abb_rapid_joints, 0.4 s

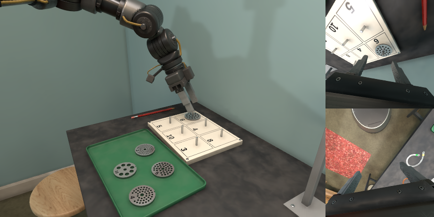R joints 124 -2 -114 94 -62 32 -173, 487 3 219, 0 0 -100, 0 100 0, 110. L joints -23 99 -5 81 -36 13 92, 455 721 68, 46 0 -89, 0 100 0, 68. Torso joints 687. Camera 569 62 356, -28 86 -42, 95 30 -3
T_ROB_R: MoveAbsJ [123.5,-2.3,-113.9,94.5,-62.0,31.5,-172.5], vmax, fine, tool0;
T_ROB_R: g_MoveTo 110.0;
T_ROB_L: MoveAbsJ [-22.8,99.2,-4.6,81.1,-35.8,13.0,91.7], vmax, fine, tool0;
T_ROB_L: g_MoveTo 67.7;
Set_torso [687.1];

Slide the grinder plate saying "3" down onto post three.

T_ROB_R: MoveAbsJ [123.5,-2.2,-113.9,94.6,-62.0,31.4,-172.4], vmax, fine, tool0;
T_ROB_L: MoveAbsJ [0.1,104.5,-30.7,99.4,-30.7,4.8,101.5], vmax, fine, tool0;
